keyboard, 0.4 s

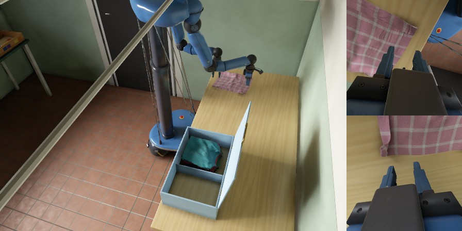R 516 1371 1734, 3 100 6, 34 -6 94, 38. L 273 1372 1847, 0 100 0, -98 0 19, 41. Base. Camera 1469, -5 70 71, 100 7 0

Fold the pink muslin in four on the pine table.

R> d8 w17 k1 z3 L> d5 w12 q16 z3
